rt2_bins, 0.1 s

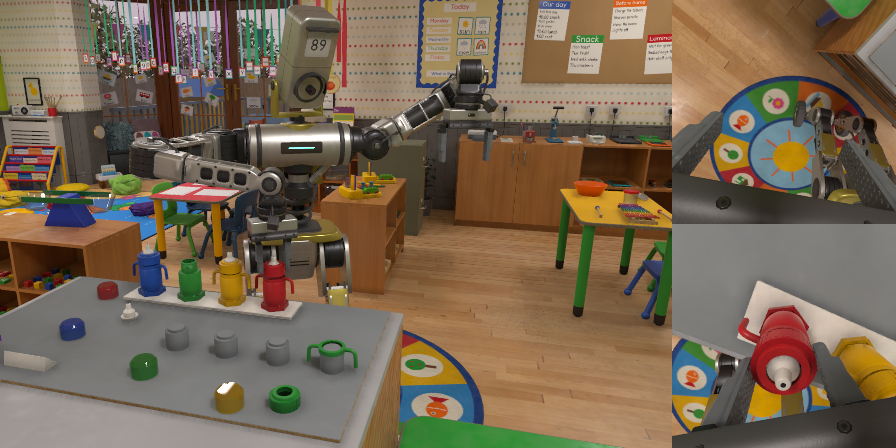R 379 -113 126, 0 0 -100, 16 -99 0, 54. L 337 386 371, 0 0 -100, 0 -100 0, 110. Base. Camera 1593 -222 571, -94 20 -27, 21 98 0

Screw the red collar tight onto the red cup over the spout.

0 128 128 128 128 129 86 144 128 128 128 128 128 128 0 128 128 128
